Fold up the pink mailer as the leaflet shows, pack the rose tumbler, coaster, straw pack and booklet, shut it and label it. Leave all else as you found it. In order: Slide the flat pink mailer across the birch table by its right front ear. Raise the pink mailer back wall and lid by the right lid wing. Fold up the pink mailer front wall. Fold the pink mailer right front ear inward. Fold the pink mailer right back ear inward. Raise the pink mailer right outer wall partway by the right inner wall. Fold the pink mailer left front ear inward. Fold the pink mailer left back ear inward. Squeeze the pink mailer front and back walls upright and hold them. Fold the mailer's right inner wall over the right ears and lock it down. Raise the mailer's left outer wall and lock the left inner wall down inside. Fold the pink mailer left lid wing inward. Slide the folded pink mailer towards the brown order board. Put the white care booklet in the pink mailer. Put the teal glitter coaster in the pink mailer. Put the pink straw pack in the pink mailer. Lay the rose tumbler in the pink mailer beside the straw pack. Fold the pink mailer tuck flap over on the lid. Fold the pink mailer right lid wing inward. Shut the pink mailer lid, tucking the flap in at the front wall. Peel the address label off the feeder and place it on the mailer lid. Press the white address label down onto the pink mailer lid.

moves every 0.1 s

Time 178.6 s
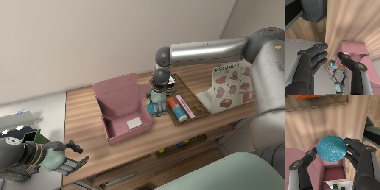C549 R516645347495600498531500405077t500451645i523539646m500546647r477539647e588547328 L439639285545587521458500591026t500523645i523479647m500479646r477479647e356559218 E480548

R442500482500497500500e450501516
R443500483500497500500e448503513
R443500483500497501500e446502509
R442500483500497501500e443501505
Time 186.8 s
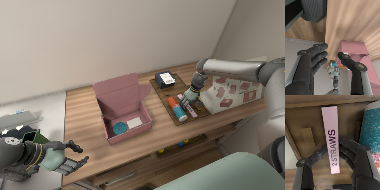C549 R579675376498600500406498467033t500475644i523526646m500525646r477526646e606564318 L439639285545587521458500591026t500523645i523479647m500479646r477479647e357559217 E480548

R501500499t500499501i500499500m500499500r500499500
Rt500503501i500496500m500495500r500495500
Rt500504500i500495500
Rt500504500m500495500r500495500
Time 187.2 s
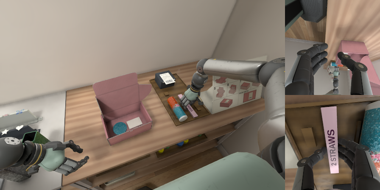C549 R579675376498600500406498467028t500476645i523522646m500522647r477522647e606564318 L439639285545587521458500591026t500523645i523479647m500479646r477479647e356559218 E480548

Rt500499500i500496500m500495500r500495500
Rt500499500i500495500m500501500r500500499
Rt500502500i500499500m500499500r500499500
Rt500506498m500498499r500498499
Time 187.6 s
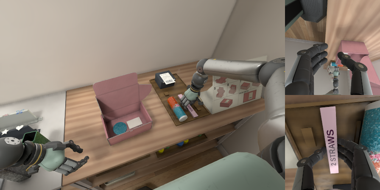C549 R579675376499600500406498467028t500476645i523521647m500521647r477521647e606564318 L439639286545587521458500591026t500523645i523479647m500479646r477479647e357559218 E480548

Rt500509498i500498499m500495499r500496499
Rt500510498
Rt500509498i500497499r500496499
hold
Ri500496499r500495499
hold
R499499498
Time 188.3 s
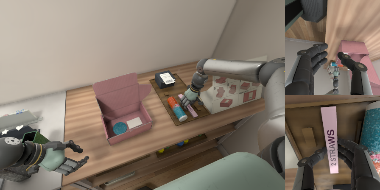C549 R579675376499600500406499467026t500477645i523521647m500521647r477521646e606564318 L439639285545587521458500591026t500523645i523479647m500479646r477479647e356559218 E480548

R499494498
R500487498
R500475499
R500466499e505484498
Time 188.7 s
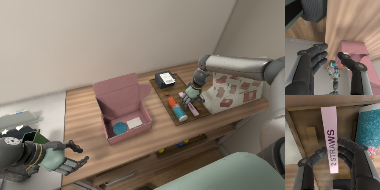C549 R579668376498600500406498467025t500477645i523521647m500521647r477521647e608561317 L439639285545587521458500591026t500523645i523479647m500479646r477479647e356558217 E480548

R499461499e505481497
R500463498
R500476498
hold
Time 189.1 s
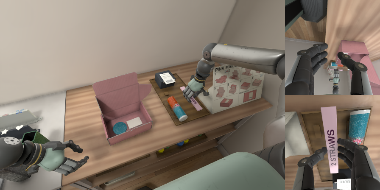C549 R579655376498600500406498467025t500477645i523521647m500521647r477521647e611554315 L439638285545587521458500591026t500523645i523479647m500479646r477479647e356558218 E480548

hold
hold
hold
hold
R499499499
